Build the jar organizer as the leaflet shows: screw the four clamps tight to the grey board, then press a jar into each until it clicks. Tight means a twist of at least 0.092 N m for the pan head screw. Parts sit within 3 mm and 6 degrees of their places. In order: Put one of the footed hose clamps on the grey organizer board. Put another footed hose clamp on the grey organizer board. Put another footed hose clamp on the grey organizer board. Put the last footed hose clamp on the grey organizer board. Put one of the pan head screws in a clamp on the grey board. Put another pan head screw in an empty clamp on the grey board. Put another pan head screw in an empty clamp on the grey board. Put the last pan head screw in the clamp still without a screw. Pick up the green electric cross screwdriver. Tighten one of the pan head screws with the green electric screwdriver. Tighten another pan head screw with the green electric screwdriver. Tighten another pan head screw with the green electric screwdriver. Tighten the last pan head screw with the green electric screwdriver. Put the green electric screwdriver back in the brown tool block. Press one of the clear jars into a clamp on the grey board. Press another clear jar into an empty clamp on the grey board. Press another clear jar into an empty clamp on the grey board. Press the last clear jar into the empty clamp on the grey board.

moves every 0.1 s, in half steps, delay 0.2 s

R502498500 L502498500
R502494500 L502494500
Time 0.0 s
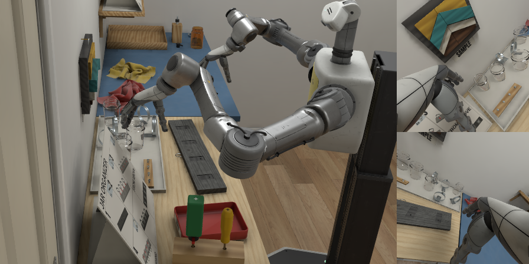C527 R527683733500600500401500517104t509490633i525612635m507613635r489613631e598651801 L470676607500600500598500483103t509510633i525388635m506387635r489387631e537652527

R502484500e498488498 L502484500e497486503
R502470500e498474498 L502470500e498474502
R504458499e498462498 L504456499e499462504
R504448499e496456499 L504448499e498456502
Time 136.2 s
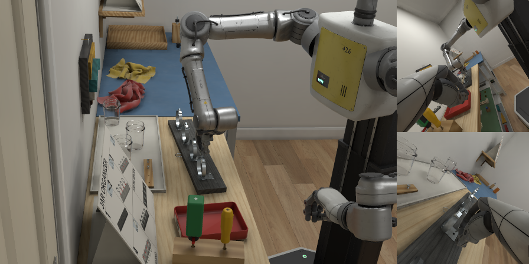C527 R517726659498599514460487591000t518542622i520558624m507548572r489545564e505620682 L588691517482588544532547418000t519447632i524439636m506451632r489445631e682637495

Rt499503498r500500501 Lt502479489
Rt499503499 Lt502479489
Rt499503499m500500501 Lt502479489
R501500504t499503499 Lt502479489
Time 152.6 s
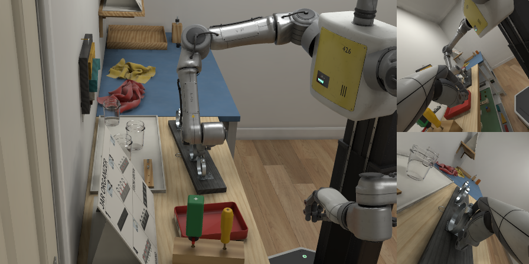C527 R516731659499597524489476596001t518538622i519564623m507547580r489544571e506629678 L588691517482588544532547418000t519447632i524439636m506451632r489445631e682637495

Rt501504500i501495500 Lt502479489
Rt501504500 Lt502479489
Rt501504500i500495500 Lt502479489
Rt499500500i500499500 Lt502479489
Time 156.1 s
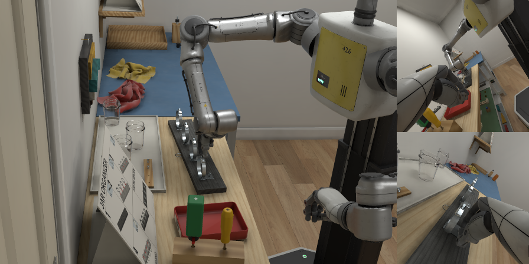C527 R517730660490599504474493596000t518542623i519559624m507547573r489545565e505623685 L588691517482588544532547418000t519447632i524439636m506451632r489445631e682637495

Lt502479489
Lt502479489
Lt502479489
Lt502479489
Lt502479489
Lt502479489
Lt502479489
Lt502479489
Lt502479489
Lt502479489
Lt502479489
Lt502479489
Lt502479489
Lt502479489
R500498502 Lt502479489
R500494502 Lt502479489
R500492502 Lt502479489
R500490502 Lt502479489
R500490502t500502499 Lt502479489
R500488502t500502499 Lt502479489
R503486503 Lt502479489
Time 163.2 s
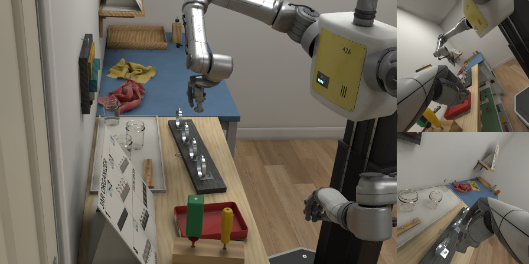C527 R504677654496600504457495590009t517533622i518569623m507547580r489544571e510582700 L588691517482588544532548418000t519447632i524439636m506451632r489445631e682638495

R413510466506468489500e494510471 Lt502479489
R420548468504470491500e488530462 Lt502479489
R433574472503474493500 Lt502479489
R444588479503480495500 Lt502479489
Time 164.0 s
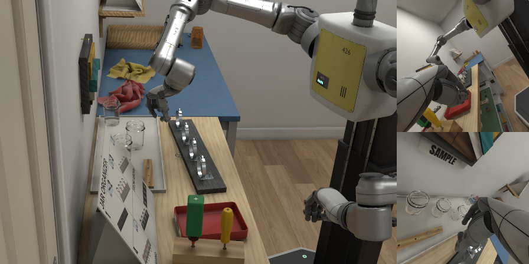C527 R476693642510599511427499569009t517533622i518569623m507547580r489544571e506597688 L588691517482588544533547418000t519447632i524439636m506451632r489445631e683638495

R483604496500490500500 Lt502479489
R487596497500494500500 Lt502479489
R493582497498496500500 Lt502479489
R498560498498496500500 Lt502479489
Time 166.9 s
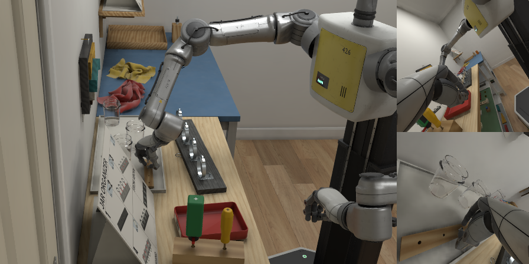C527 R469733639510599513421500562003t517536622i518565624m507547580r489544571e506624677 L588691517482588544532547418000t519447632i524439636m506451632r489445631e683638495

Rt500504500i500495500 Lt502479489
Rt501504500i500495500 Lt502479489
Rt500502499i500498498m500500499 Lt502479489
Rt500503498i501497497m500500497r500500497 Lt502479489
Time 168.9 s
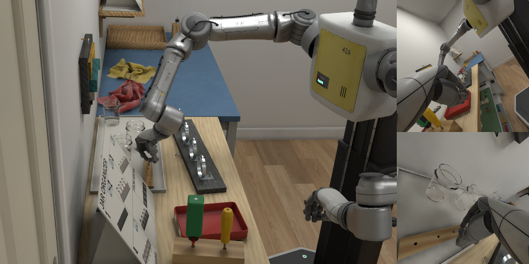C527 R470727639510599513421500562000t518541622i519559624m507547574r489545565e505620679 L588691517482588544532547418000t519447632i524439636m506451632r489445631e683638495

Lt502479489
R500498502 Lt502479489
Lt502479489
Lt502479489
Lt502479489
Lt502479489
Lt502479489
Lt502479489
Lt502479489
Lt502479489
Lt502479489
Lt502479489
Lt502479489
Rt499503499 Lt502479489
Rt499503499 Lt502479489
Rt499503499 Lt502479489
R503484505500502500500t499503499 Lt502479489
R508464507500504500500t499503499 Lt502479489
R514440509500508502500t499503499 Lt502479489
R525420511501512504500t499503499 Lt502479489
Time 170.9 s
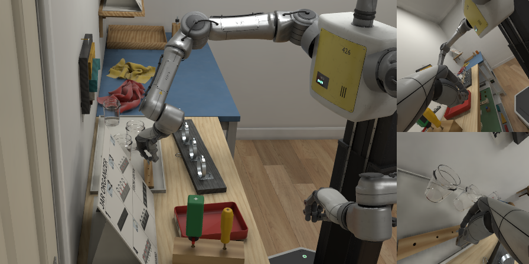C527 R470722640510599513423499563000t518541622i519559624m507547574r489545565e505617680 L588691517482588544532548418000t519447632i524439636m506451632r489445631e683638495

R542408514499516506500t499502499 Lt502479489
R556406514500518508500t499502499e503434516 Lt502479489
R569412516502522510500t499503499e506440507 Lt502479489
R578422518504524509500t499503499i501496498e507446505 Lt502479489
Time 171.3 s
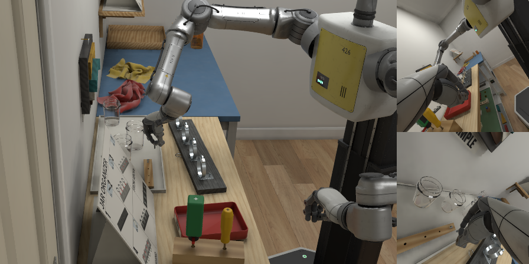C527 R478706642506599512429496571000t518541622i519559624m507547574r489545565e505603685 L588691517482588544532548418000t519447632i524439636m506451632r489445631e683638495

R587434524504526507500t499504499m500501499r500500499 Lt502479489
R593446535504526507500t499504499 Lt502479489
R589464552504524507500t499504499m500501499 Lt502479489
R581480571504522507500t499504499m500500499 Lt502479489
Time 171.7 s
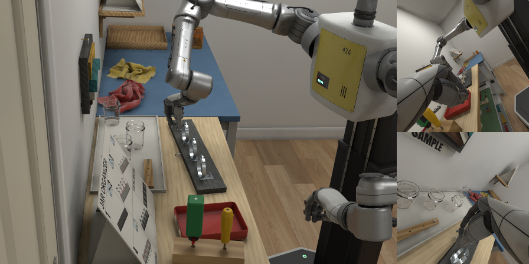C527 R495691647500599512443490582000t518541622i520559624m507548573r489545565e507593688 L588692517482588544532548418000t519447632i524439636m506451632r489445631e682638495

R562504587505520505500t499504499r500501499 Lt502479489
R542526599505516503500t499504499 Lt502479489
R522546602502510502500t499504499 Lt502479489
R508558596502506500500t499504498i501495498 Lt502479489
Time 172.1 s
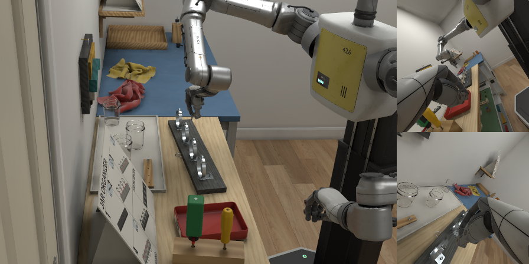C527 R508691664496599514456485588000t518541623i520559624m507548572r489545564e507593697 L588691517482588544532548418000t519447632i524439636m506451632r489445631e682638495

R501568588502506500500t499504498e501536543 Lt502479489
R498578578t499504498 Lt502479489
R499584564502502502500t499504499 Lt502479489
R503588551t499504499 Lt502479489
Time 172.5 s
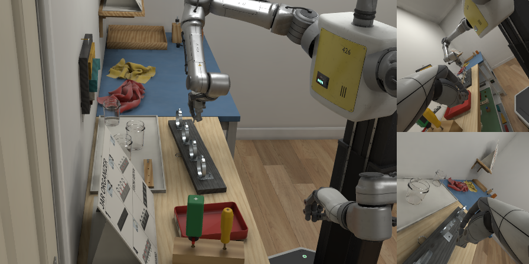C527 R509706682497599515459485590000t518541622i520559624m507548572r489546564e507601708 L588691517482588544532547418000t519447632i524439636m506451632r489445631e682638495

R504578536t499505498 Lt502479489
R505560522t499505498 Lt502479489
R504540511498502500500t499505498 Lt502479489
R503526503t499505498 Lt502479489
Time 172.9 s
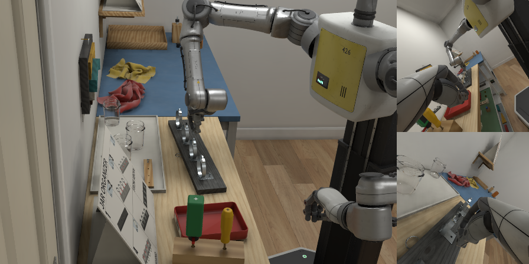C527 R509723690497599517460484590000t518541623i520558624m507548572r489546564e506613709 L588691517482588544533547418000t519447632i524439636m506451632r489445631e682638495

R502518502t499505498i500496498 Lt502479489
R502516502t499504498i500497498 Lt502479489
R502512502t499504498m500500501r500499501 Lt502479489
Rt499504498 Lt502479489
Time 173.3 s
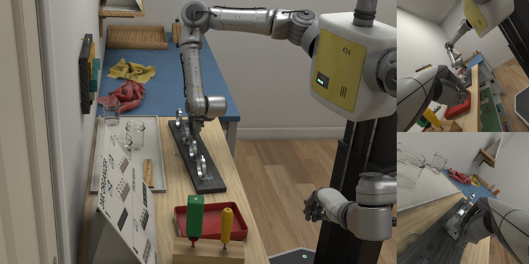C527 R509728690497599516460484590000t518541623i519558624m507548572r489546564e506617708 L588691517482588544532547418000t519447632i524439636m506451632r489445631e682638495

Rt499504499 Lt502479489
Rt499504499r500500501 Lt502479489
Rt499504499i501496498 Lt502479489
Rt499503498 Lt502479489
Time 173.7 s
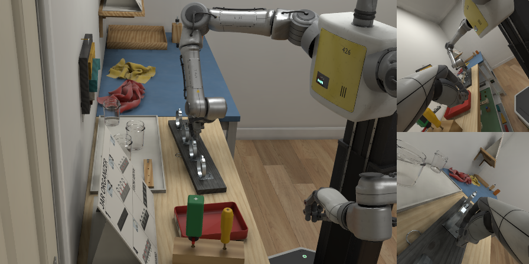C527 R510728690497599516460484590000t518542623i519559624m507548573r489545565e506617708 L588691517482588544532547418000t519447632i524439636m506451632r489445631e682638495

Rt499503498 Lt502479489
Rt499504499m500500501 Lt502479489
Rt499504499 Lt502479489
Rt499504499 Lt502479489
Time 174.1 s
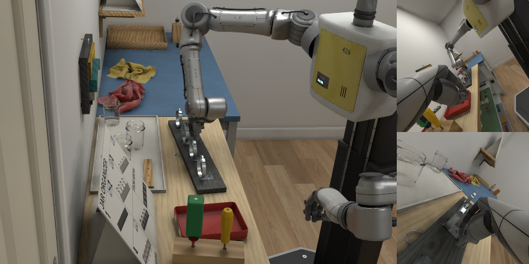C527 R510728690497599516460484590000t518541622i520559624m507548573r489545565e506617708 L588691517482588544533547418000t519447632i524439636m506451632r489445631e682638495

Rt499504499 Lt502479489
Rt499504499 Lt502479489
Rt499504498 Lt502479489
R501500504t499504498 Lt502479489
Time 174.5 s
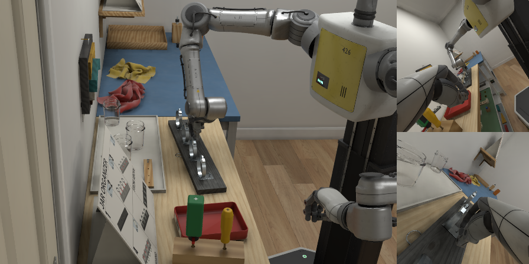C527 R510728690497599516460484590000t518542623i520559624m507548574r489545565e506617708 L588691517482588544532547418000t519447632i524439636m506451632r489445631e682638495

Rt499504498 Lt502479489
R501502504t499504499 Lt502479489
R501502504t499504499 Lt502479489
R501502504t499504499 Lt502479489
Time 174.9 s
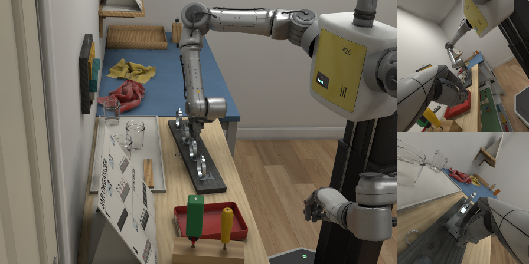C527 R509729690497599516460484591000t518542622i520559624m507548574r489545565e506617708 L588691517482588544532547418000t519447632i524439636m506451632r489445631e682638495

R501502504t499504498 Lt502479489
R501502504t499504498 Lt502479489
Rt499504498 Lt502479489
R500500502t499504499 Lt502479489
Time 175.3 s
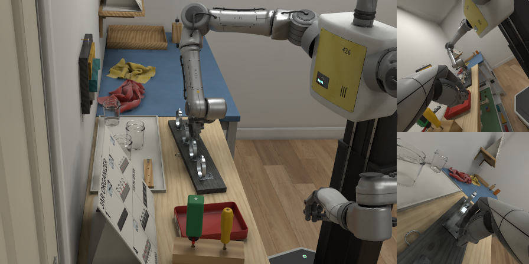C527 R509729691497599516460484591000t518542623i520559624m507548574r489545565e506618708 L588691517482588544532547418000t519447632i524439636m506451632r489445631e682638495

Rt499504499 Lt502479489
Rt499504499 Lt502479489
Rt499504498 Lt502479489
Rt499504498 Lt502479489
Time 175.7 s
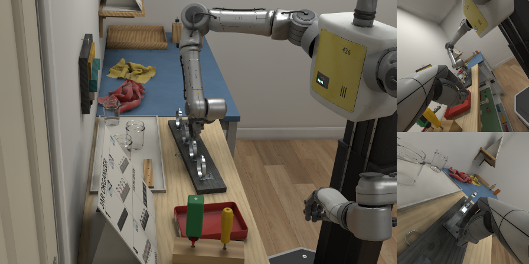C527 R509729691497599516460484591000t518542623i520559624m507548574r489545565e506618708 L588691517482588544533547418000t519447632i524439636m506451632r489445631e682638495

Rt499504498 Lt502479489
R502500502t499504499i500496499 Lt502479489
R502502502t499504499 Lt502479489
Rt499504498 Lt502479489
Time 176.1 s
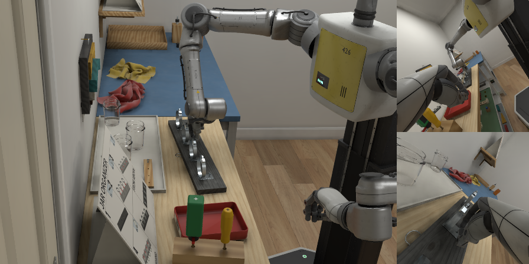C527 R509729691497599516460484590000t518542623i519559624m507548574r489545565e506618708 L588691517482588544532547418000t519447632i524439636m506451632r489445631e682638495

R502502502t499503498i501496498 Lt502479489
Rt499503498 Lt502479489
R500502502t499503499 Lt502479489
R500502502t499503499 Lt502479489
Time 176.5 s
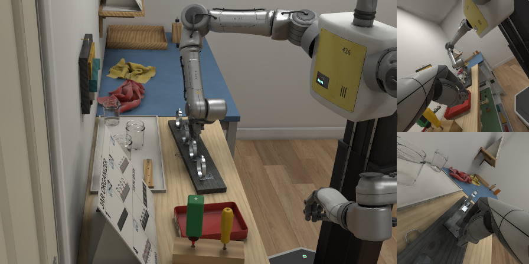C527 R510730691497599516460484590000t518542622i519559625m507548574r489545565e506618708 L588691517482588544532547418000t519447632i524439636m506451632r489445631e682638495

R500502502t499503499 Lt502479489
Rt499503499 Lt502479489
Rt499503499 Lt502479489
R500498502t499503499 Lt502479489
R500496502t499503499 Lt502479489
R500492502t499503499 Lt502479489
R500486502t499503499 Lt502479489
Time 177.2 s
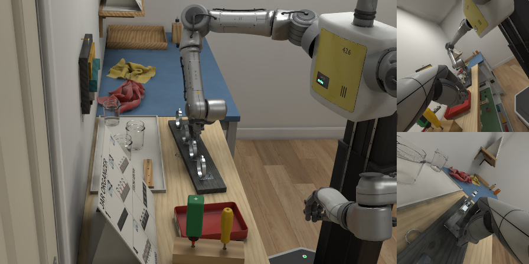C527 R510730691497599516460484591000t518542622i519559625m507548574r489545565e506618708 L588691517482588544533547418000t519447632i524439636m506451632r489445631e682638495

R502486502t500502500 Lt502479489
R503486503 Lt502479489
R501486504t500503500i500497499 Lt502479489
R500486502t500503499 Lt502479489
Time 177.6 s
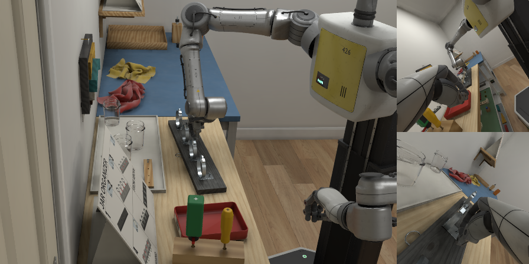C527 R510727691497599516460484590000t518543622i520557624m507548574r489545565e506616709 L588691517482588544532548418000t519447632i524439636m506451632r489445631e682638495

R502490502t500504498i500496498m500500499r500500499 Lt502479489
Lt502479489
Rm500500499 Lt502479489
Rt500503499i501496498m500500499r500500499 Lt502479489
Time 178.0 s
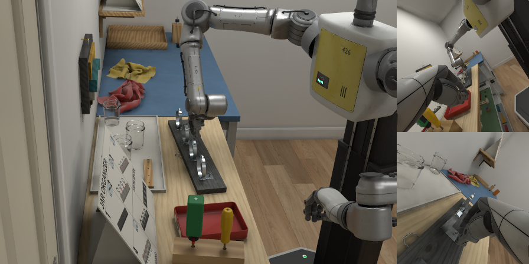C527 R510725691497599516460484590000t519544622i519557624m507548573r489545565e506615709 L588691517482588544533547418000t519447632i524439636m506451632r489445631e682638495

Lt502479489
Lt502479489
Lt502479489
Lt502479489
Lt502479489
Lt502479489
Lt502479489
Lt502479489
R500498502 Lt502479489
Lt502479489
Lt502479489
Lt502479489
Lt502479489
Lt502479489
Lt502479489
Lt502479489
Lt502479489
Lt502479489
Lt502479489
Lt502479489
Lt502479489
Lt502479489
Lt502479489
Lt502479489
Lt502479489
Lt502479489
Lt502479489
Lt502479489
Lt502479489
Lt502479489
Lt502479489
Lt502479489
Lt502479489
Lt502479489
Lt502479489
Lt502479489
Lt502479489
R500496502t500503499 Lt502479489
R500482502t500500499i500500499m499500502r500500502 Lt502479489
R500464500500498500500t499493500i499507500r500499505 Lt502479489
R498442498t498489500i498512500m500497505r500499506e503452505 Lt502479489
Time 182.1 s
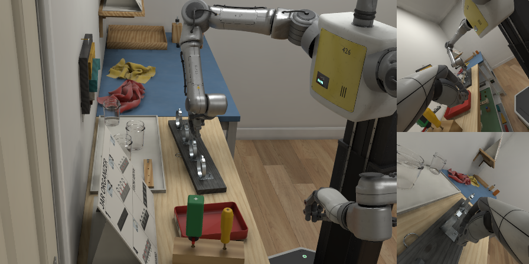C527 R510725691497599516460484590000t519544622i520556624m507548572r489545564e506614710 L588691517482588544533547418000t519447632i524439636m506451632r489445631e682638495

R495426495500496498500m500498505r500499506 Lt502479489
R490410490500496498500 Lt502479489
R485398487500494498500 Lt502479489
R480394484500494498500m500501502 Lt502479489
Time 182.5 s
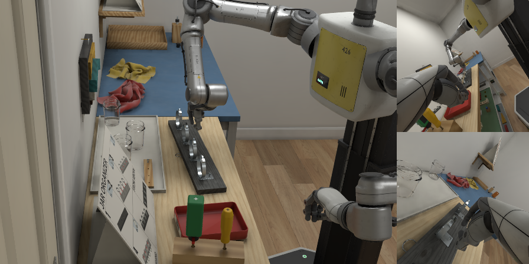C527 R508709689497599515458485589007t517534622i518568624m507545578r489543571e508601713 L588691517482588544532548418000t519447632i524439636m506451632r489445631e682638495

R477394480499492496500 Lt502479489
R469398472499490494500 Lt502479489
R464402465499488494500m500501501 Lt502479489
R453412455499486494500e516448497 Lt502479489
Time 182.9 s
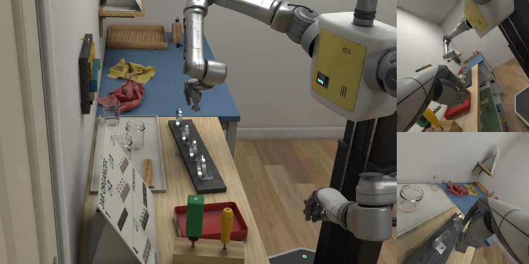C527 R504689685498599514453487587008t517533622i518569624m507546579r489543572e513586719 L588691517482588544532548418000t519447632i524439636m506451632r489445631e682638495

R444428447498482492500e508460482 Lt502479489
R433458437498478492500e496478464 Lt502479489
R426490432498476492500 Lt502479489
R428528434498478490500 Lt502479489
